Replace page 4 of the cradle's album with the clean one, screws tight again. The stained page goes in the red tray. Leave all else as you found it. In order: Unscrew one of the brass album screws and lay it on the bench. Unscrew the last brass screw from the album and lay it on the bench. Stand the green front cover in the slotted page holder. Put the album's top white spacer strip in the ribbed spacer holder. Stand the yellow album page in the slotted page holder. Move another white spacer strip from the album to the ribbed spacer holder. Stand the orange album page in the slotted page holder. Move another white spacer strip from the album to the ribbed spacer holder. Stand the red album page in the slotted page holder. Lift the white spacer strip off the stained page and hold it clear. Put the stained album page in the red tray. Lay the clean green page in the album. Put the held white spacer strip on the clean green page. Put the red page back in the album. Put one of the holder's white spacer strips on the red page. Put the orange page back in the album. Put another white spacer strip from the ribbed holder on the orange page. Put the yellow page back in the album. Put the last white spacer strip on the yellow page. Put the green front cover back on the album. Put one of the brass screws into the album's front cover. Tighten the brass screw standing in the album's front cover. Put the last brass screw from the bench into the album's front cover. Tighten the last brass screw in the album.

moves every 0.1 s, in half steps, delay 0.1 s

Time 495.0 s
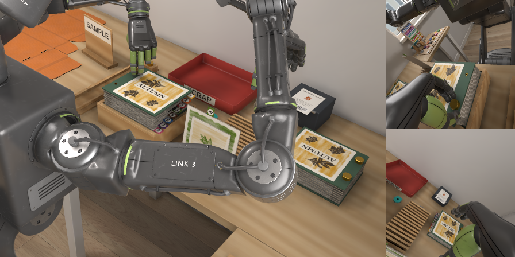C538 R550631472500600500559500581096t515488623i521606624m504606625r487607622l472604602e539626389 L472679547500600500478500598020t515470624i524436625m506436625r490460566l479461560e400638549

Lt500499500i500501500m500501500
L497498500500494500500t500495499i500502499m500502499r500500499l500500499
L496498501500482500500t500493498i499503499m500502499r500500497l500500497
L496500501500464500500t500496499i500502500m500501500
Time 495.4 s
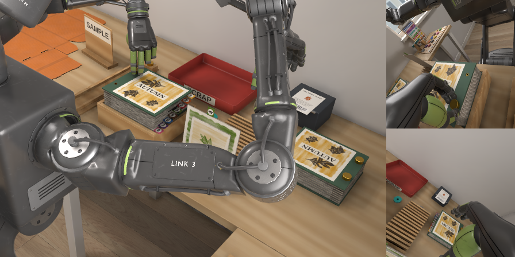C538 R551631472500600500559500581096t515488623i521606624m504606625r487607622l472604602e539626389 L472679547500600500471500596015t515468624i524437625m506438625r490460565l479461559e398638549

L496498501500434500500t501496499i499504500m500502500r500500497e430498517
L494498500500410500500t502495499i499505499m500503499r500500497l501500498
L494498500502398499500t502494498i499506498l501499498e402480511
L496498498500396497500t502493498i499506498m500504498r500500497l501499498
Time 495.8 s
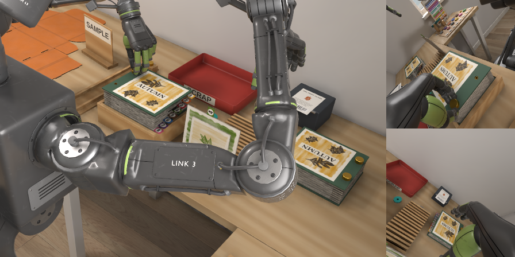C538 R550631472500600500559500581096t515488623i521606624m504606625r487607622l472604602e539626389 L472679547499600500423499563014t515467624i524437626m506438625r490460561l479460556e382636552

L497498500499404498500t502492498i499506498m500505498r500500497l500500498e438454497
L497498500499416498500t503490497i499506498l500500498
L497498500499420498500r500499497l500500498
L497500497499422498500l500499498
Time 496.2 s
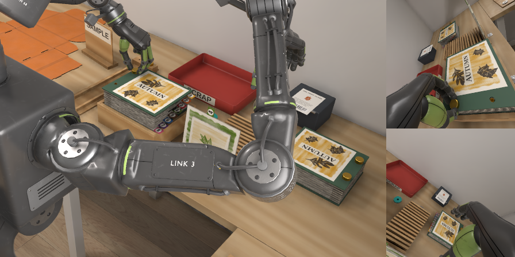C538 R550631472500600500559500581096t515488623i521606624m504606625r487607622l472604602e539626389 L471679547500600500401500511013t513467624i524438625m506440624r490460559l479460553e372626551

L498500494500422500500i498507498e510444487
L498500494500420500500
L497500497498416501500t507491498r499499499l500499499e538456486
L497500497498410501500
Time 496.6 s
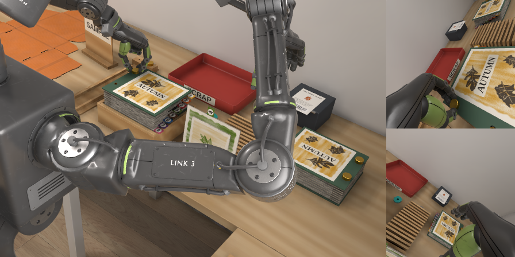C538 R550631472500600500559500581096t515488623i521606624m504606625r487607622l472604602e539626389 L471679547501600500411500455013t512466623i524438625m506439624r490459557l479459552e375616549

L499500498498402501500
L500500497500396500500e591472478
L499500498501396502500
L499500498500394503500e601486468
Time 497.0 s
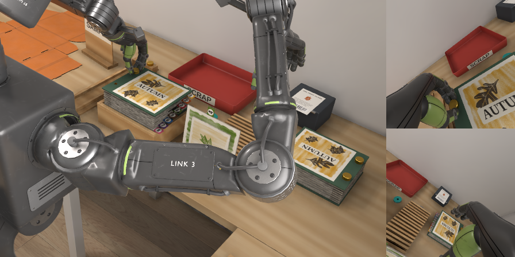C538 R550631472500600500559500581096t515488623i521606624m504606625r487607622l472604602e539626389 L472679546501600500462500407014t515467624i523439625m506439625r490458556l478458551e392611545

L499500498498394501500
L497500500498394501500t504489497i499505499r500499499
L496500498498396501500e580516467
L496498498498396501500
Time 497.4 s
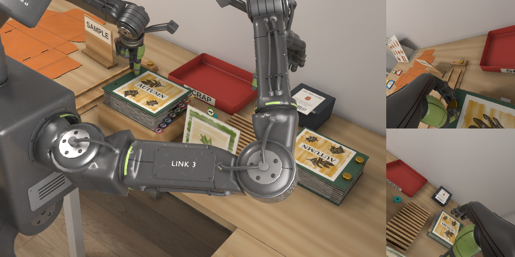C538 R551631472500600500559500581096t515488623i521606624m504606625r487607622l472604602e539626389 L472679546500600500538500407014t517467624i523439625m506439625r490458556l478458551e410612538

L496500498501396502500e569514463
L499500498500412500500t502491497i499505498
L499498498500452500500t502489497
hold
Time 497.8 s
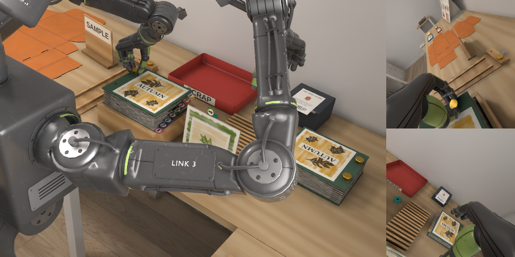C538 R551631472500600500559500581096t515488623i521606624m504606625r487607622l472604602e539626389 L472679546500600500587500452014t516467624i523438625m506439625r490457556l478458551e421615533

hold
hold
L497498500500502500500t502494498i500503499m500503499
L497498500500506500500t500499500i500501500m500501500
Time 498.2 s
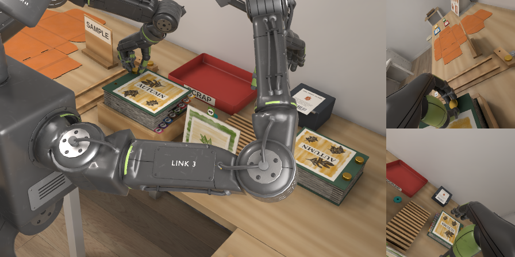C538 R550631472500600500559500581096t515488623i521606624m504606625r487607622l472604602e539626389 L472679546500600500588500453014t516467624i524438625m506439625r490457556l478458551e421615533

L497498500500520500500t500502500i500498500m500498500e493488498
L497498500500538500500t500504500i499496500m500496500
L496500498502566499500t500505500i499496500m500495500
L496498501500590497500i500497500
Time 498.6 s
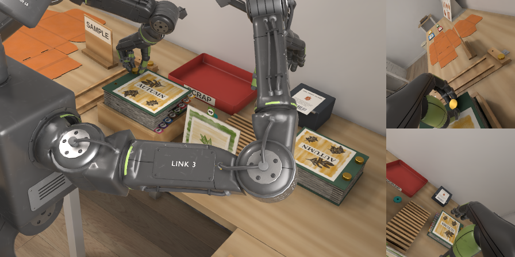C538 R550631472500600500559500581096t515488623i521606624m504606625r487607622l472604602e539626389 L472679546499600500576501435019t516470624i523435625m506436625r490457556l478458551e417612534

L494498500499600498500e437470524
L496498501500604500500t499502500
L497498500500604500500
L497498500500604500500t499500500e414498531
